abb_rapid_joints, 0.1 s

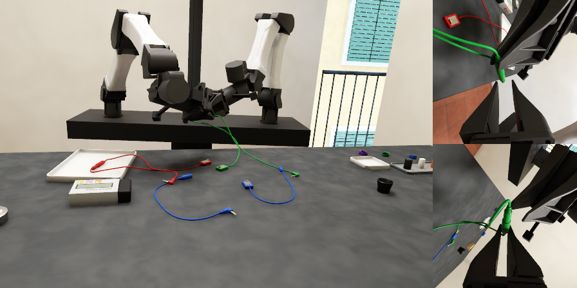R joints 29 48 69 52 18 -17, 376 55 936, -41 86 -31, -55 4 84, 10. L joints 43 -5 162 -45 77 -100, 341 40 936, 50 -79 -36, 12 -35 93, 20. Camera 1258 19 1109, -96 6 -28, 5 100 5
T_ROB_R: MoveAbsJ [29.0,47.9,68.7,51.9,18.2,-16.5], vmax, fine, tool0;
T_ROB_R: g_MoveTo 9.6;
T_ROB_L: MoveAbsJ [43.4,-4.9,162.0,-45.4,77.0,-100.5], vmax, fine, tool0;
T_ROB_L: g_MoveTo 20.4;

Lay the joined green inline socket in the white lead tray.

T_ROB_R: MoveAbsJ [29.0,47.9,68.7,51.8,19.8,-16.4], vmax, fine, tool0;
T_ROB_R: g_MoveTo 0.0;
T_ROB_L: MoveAbsJ [42.5,-11.2,163.2,-39.4,77.1,-97.7], vmax, fine, tool0;
T_ROB_L: g_MoveTo 19.8;
